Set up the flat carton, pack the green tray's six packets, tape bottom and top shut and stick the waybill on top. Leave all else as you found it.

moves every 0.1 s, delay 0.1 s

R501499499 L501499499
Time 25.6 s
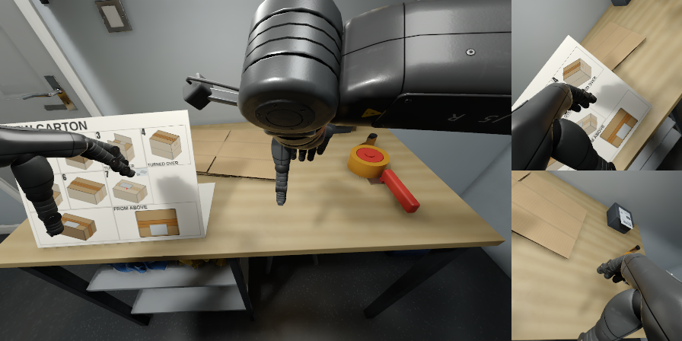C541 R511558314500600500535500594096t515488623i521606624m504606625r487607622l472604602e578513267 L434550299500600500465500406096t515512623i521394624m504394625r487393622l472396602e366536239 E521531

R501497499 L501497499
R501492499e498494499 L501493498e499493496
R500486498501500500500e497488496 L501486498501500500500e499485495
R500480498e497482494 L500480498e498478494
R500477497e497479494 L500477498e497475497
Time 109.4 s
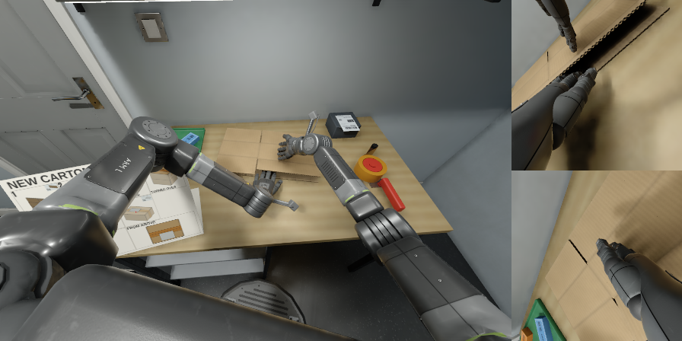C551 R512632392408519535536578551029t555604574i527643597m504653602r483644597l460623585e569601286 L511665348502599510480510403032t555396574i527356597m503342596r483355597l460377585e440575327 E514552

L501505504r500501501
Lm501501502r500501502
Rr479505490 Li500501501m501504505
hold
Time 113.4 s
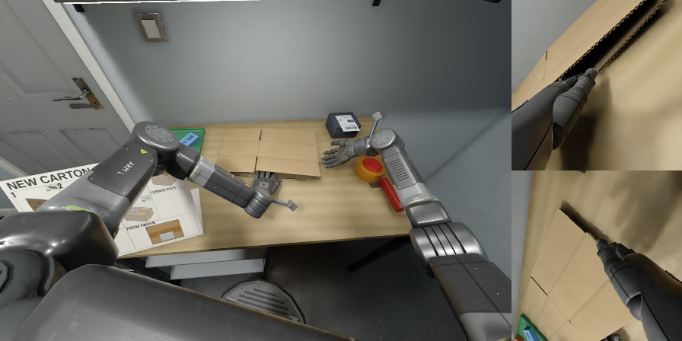C551 R560630382407516533527590534029t555604574i527643597m504653602r482645597l460623585e592598278 L511667349503599514480515403030t555396574i527357597m505346601r482355598l460377585e440577326 E514552

R494497501501500511500 Lm502514513r500500499
R493487501501500506500 Li500498497m502514514
R493482500500500503500 Lr500501500
R492479500500500502500m500498503 Lr500500501
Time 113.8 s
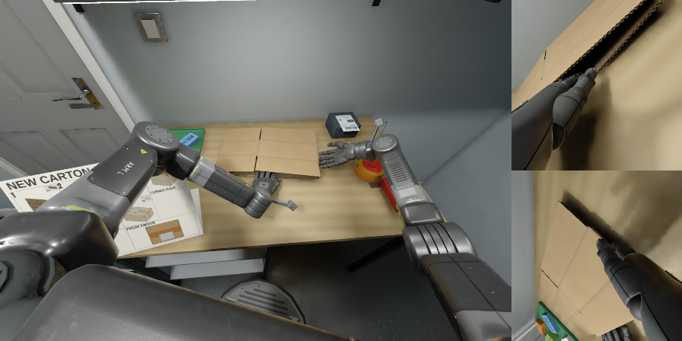C551 R558628382406503533515592536031t555604574i527643597m504655599r482646596l460623585e589599279 L511667349503599515480515403030t555396574i527356596m505346601r482355597l460377585e440577326 E514552

R490477501 Lr500499500
R488476501m500496505e505496501 Li500498498m502514514
R487475501
R485476501m500495506r500498503
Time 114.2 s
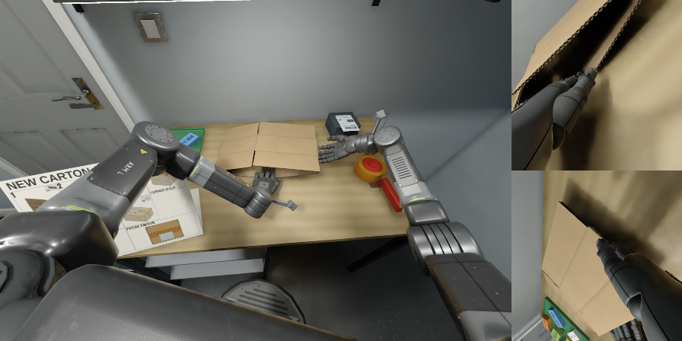C551 R555619383406503534515592535031t555604574i527643597m505655600r483646595l460623585e592597278 L511666349503599515481515403031t555396574i527355595m504346601r482355597l460377585e440577326 E514552

R483477501500499500500 Lm502515514
R482478502500499498500r500497504 Li500501501
R481479502500499497500m499496504
R485485501500499497500r499498502 Li500501501m502514513
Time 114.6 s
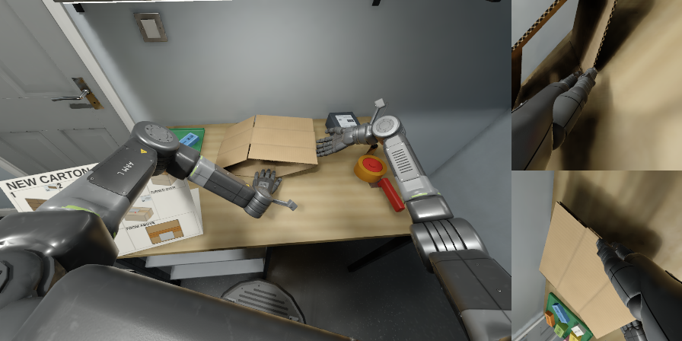C551 R550611384406506533518592535029t555604574i527643597m505653602r483645598l460623585e592595280 L511666350503599515481515403030t555396574i527356596m504346602r482355597l460377585e440577326 E514552

R490492500 Li500501501
hold
hold
hold
